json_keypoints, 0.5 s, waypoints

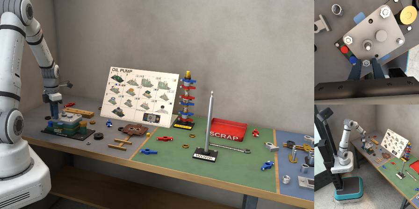R 360 337 898, 0 0 -100, -1 -100 0, 26. Base. Camera -112 -967 1459, 62 70 -35, 76 -65 3
{"arm": {"points": [360.4, 337.4, 1018.4, 360.3, 360.4, 898.4, 360.0, 314.4, 898.4]}, "base": [0.0, 0.0, 0.000]}

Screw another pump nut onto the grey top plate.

{"arm": {"points": [360.8, 337.7, 1018.1, 360.5, 347.7, 898.1, 360.4, 327.7, 898.1]}}
